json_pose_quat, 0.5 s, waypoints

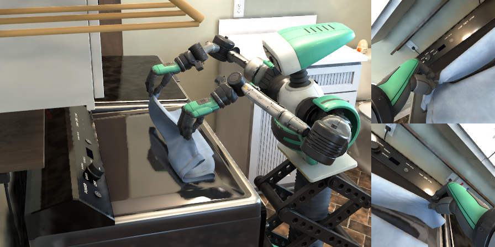R 571 -184 1085, 42 2 -91, 91 1 42, 0, tips 16 43 125, 20 55 127, 2 49 125, -13 47 121, -27 48 109. L 533 134 1070, 30 0 -95, -95 0 -30, 0, tips 16 -38 124, 22 -50 126, 8 -49 125, -12 -47 122, -27 -49 109. Base. Camera 892 1421 1734, -24 -87 -43, -96 26 1
{"right": {"position": [0.571, -0.184, 1.085], "rotation": [0.146, 0.685, 0.696, 0.156], "gripper": 0.000, "thumb": [0.016, 0.043, 0.125], "index": [0.020, 0.055, 0.127], "middle": [0.002, 0.049, 0.125], "ring": [-0.013, 0.047, 0.121], "little": [-0.027, 0.048, 0.109]}, "left": {"position": [0.533, 0.134, 1.070], "rotation": [0.107, -0.698, 0.700, -0.108], "gripper": 0.000, "thumb": [0.016, -0.038, 0.124], "index": [0.022, -0.050, 0.126], "middle": [0.008, -0.049, 0.125], "ring": [-0.012, -0.047, 0.122], "little": [-0.027, -0.049, 0.109]}, "base": [0.000, 0.000, 0.000]}

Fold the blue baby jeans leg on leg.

{"right": {"position": [0.558, -0.185, 1.065], "rotation": [0.138, 0.687, 0.698, 0.146], "thumb": [0.020, 0.081, 0.105], "index": [0.019, 0.033, 0.116], "middle": [0.005, 0.039, 0.120], "ring": [-0.013, 0.047, 0.122], "little": [-0.027, 0.049, 0.109]}, "left": {"position": [0.522, 0.134, 1.054], "rotation": [0.103, -0.699, 0.701, -0.102], "thumb": [0.019, -0.071, 0.107], "index": [0.019, -0.030, 0.116], "middle": [0.005, -0.039, 0.120], "ring": [-0.012, -0.048, 0.122], "little": [-0.028, -0.050, 0.109]}}
